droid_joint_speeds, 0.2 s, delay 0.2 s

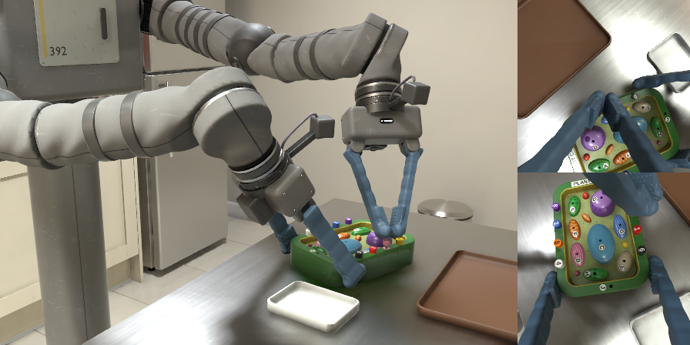R joints 58 13 -40 55 96 -93 -25, 710 -58 24, 15 56 -82, 96 -26 0, 111. L joints 72 -5 -39 29 70 -87 3, 782 -2 64, 30 -30 -91, -71 -71 0, 0. Camera 1066 -623 315, -61 75 -26, 77 63 0

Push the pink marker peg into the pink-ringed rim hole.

[0.00, 0.00, 0.00, -0.01, 0.00, 0.00, 0.00, 0.17, 0.00, -0.03, -0.01, -0.10, -0.02, 0.09, -0.08, 1.00]
